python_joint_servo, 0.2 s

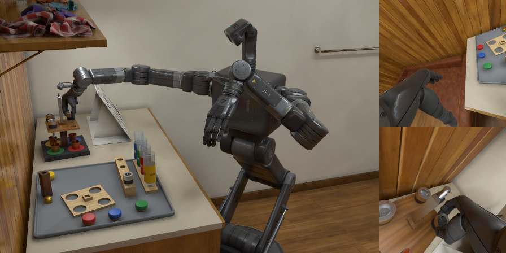R joints 96 79 -86 66 52 -90 82, 412 -732 984, 4 1 -100, -11 -99 -1, 28, tips 15 24 124, 24 66 125, 7 68 125, -10 43 56, -22 42 51. L joints 93 34 -52 105 63 -110 56, 498 148 1135, 0 0 -100, -100 0 0, 96, tips 15 12 123, 21 -106 124, 4 -106 125, -13 -107 122, -28 -104 102. Torso joints 264. Base. Camera 1539 786 1665, -75 -54 -38, -59 81 1
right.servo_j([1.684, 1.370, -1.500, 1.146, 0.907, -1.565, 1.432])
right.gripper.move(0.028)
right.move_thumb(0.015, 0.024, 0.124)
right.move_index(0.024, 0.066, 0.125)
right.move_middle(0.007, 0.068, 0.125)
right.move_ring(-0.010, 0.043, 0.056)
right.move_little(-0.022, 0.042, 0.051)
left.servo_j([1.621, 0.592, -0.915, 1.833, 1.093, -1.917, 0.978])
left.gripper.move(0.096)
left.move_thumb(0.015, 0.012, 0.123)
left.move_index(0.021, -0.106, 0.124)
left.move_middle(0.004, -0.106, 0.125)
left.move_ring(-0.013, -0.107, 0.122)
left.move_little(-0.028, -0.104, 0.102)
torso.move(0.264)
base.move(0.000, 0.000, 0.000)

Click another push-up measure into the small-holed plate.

right.servo_j([1.748, 1.355, -1.550, 1.134, 0.898, -1.596, 1.413])
right.gripper.move(0.013)
right.move_thumb(0.020, 0.063, 0.107)
right.move_index(0.021, 0.047, 0.118)
right.move_middle(0.006, 0.047, 0.116)
right.move_little(-0.021, 0.042, 0.051)
left.servo_j([1.622, 0.594, -0.913, 1.835, 1.094, -1.917, 0.977])
